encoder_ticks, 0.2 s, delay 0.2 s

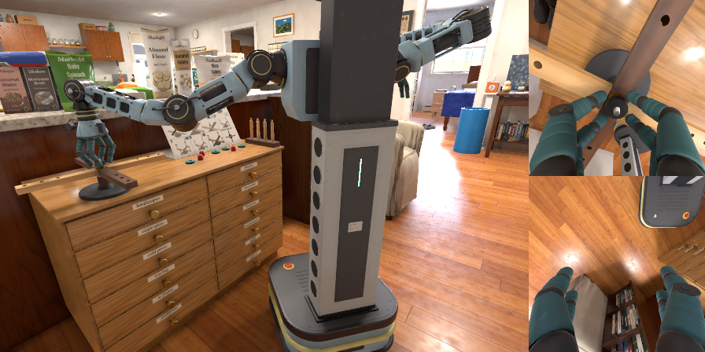R joints 34 119 -29 122 115 -85 -75, 322 -426 932, 0 0 -100, 0 100 0, 112, tips 19 -66 131, 19 66 131, -19 66 131, -19 -66 131. L joints -15 58 76 57 29 -110 82, 125 764 793, 0 -2 -100, 89 -45 1, 25, tips 19 20 131, 19 -21 131, -19 -20 131, -19 20 131. Torso joints 567. Base. Camera -847 417 1036, 92 -19 -34, -21 -98 -3
2440,3403,1715,3439,3353,1085,1200,112,19,-66,131,19,66,131,-19,66,131,-19,-66,131,1875,2709,2916,2693,2376,792,2976,25,19,20,131,19,-21,131,-19,-20,131,-19,20,131,567,0,0,2048

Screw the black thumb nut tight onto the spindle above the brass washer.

2440,3403,1715,3439,3353,1085,1200,112,19,-66,131,19,66,131,-19,66,131,-19,-66,131,1876,2710,2913,2689,2377,794,2975,11,19,12,131,19,-14,131,-19,-14,131,-19,14,131,567,0,0,2048
